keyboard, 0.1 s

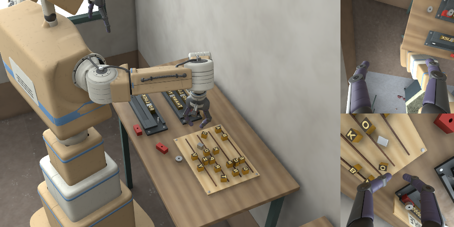R 104 1186 1222, -1 100 0, -96 -1 28, 25, tips 0 -21 146, 0 20 146. L -312 964 1631, 0 100 0, 63 0 -78, 126, tips 0 75 146, 0 -74 147. Base. Camera 1239, 0 68 73, 100 0 0

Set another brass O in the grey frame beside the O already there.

R> d9 f2 s6 e2
